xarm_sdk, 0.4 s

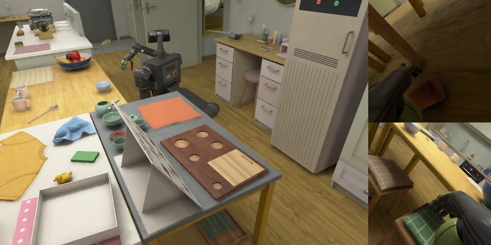R 417 19 701, -1 28 -96, -3 96 28, 81, tips 15 -1 125, 21 95 126, 4 95 125, -13 96 121, -27 95 107. L 138 494 35, 5 7 -100, 14 -99 -6, 96, tips 15 36 106, 21 -129 107, 4 -131 108, -13 -131 104, -30 -124 85. Base. Camera -1286 1489 1444, 51 -69 -52, -81 -58 -3
right.set_servo_cartesian([417.1, 18.9, 700.7, 163.7, 0.0, -178.4])
right.set_gripper_position(717)
right.move_thumb(14.7, -1.1, 124.5)
right.move_index(20.9, 94.8, 125.7)
right.move_middle(4.1, 95.0, 125.2)
right.move_ring(-12.6, 95.6, 121.3)
right.move_little(-27.3, 94.9, 107.0)
left.set_servo_cartesian([138.2, 494.2, 34.6, -176.6, -3.2, 8.1])
left.set_gripper_position(850)
left.move_thumb(14.6, 36.2, 106.0)
left.move_index(21.2, -129.2, 106.8)
left.move_middle(4.3, -130.6, 108.3)
left.move_ring(-12.7, -131.0, 104.2)
left.move_little(-30.3, -124.1, 84.6)
base.move(0.0, 0.0, 0.0)

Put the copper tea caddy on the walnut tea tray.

right.set_servo_cartesian([417.1, 18.8, 700.8, 163.6, 0.0, -178.4])
right.set_gripper_position(716)
right.move_thumb(14.9, -0.2, 124.3)
right.move_index(20.9, 95.0, 125.7)
right.move_middle(4.1, 95.2, 125.2)
right.move_little(-27.6, 96.6, 106.8)
left.set_servo_cartesian([141.6, 473.5, 39.2, -176.6, -3.2, 8.1])
left.move_thumb(14.5, 36.4, 105.8)
left.move_index(21.2, -129.3, 107.6)
left.move_middle(4.3, -130.2, 108.4)
left.move_ring(-12.6, -131.1, 104.9)
left.move_little(-30.5, -124.4, 83.9)
base.move(-0.1, -0.2, 0.0)
